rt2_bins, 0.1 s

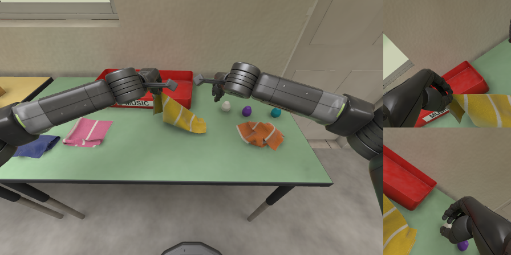R 636 -93 153, 28 8 -96, 96 -2 28, 13, tips 15 32 124, 22 61 126, 4 60 126, -13 61 122, -28 62 109. L 633 124 176, 41 -6 -91, -91 2 -41, 0, tips 16 -44 123, 22 -55 126, 4 -54 124, -13 -49 121, -28 -52 109. Base. Head 0 40. Camera 142 0 512, 68 0 -74, 0 -100 0

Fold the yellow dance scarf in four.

0 130 134 121 131 135 129 204 128 124 128 127 131 127 128 133 127 128 132 128 128 132 128 128 128 128 128 128 128 255 128 128 128 128 128 128 128 128 128 128 128 128 128 128 128 128 128 128 128 128
